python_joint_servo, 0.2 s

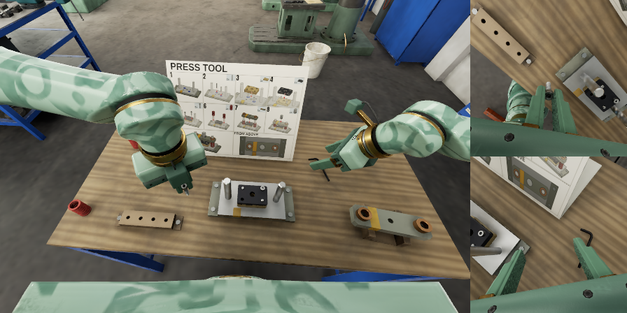R joints 80 73 -91 129 -128 61 -1, 420 -236 142, 36 35 -87, 71 -71 1, 70. L joints 104 35 -102 133 -119 97 96, 313 111 185, 1 1 -100, 46 -89 0, 12. Torso joints 383. Base. Head 0 54. Camera 124 0 550, 59 0 -81, 0 -100 0
right.servo_j([1.399, 1.269, -1.583, 2.251, -2.229, 1.070, -0.018])
right.gripper.move(0.070)
left.servo_j([1.819, 0.602, -1.773, 2.328, -2.068, 1.688, 1.682])
left.gripper.move(0.012)
torso.move(0.383)
base.move(0.000, 0.000, 0.000)
head.move(0.001, 0.942)

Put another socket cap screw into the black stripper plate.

right.servo_j([1.397, 1.268, -1.584, 2.248, -2.228, 1.066, -0.018])
left.servo_j([1.784, 0.451, -1.695, 2.214, -2.063, 1.743, 1.970])
left.gripper.move(0.000)
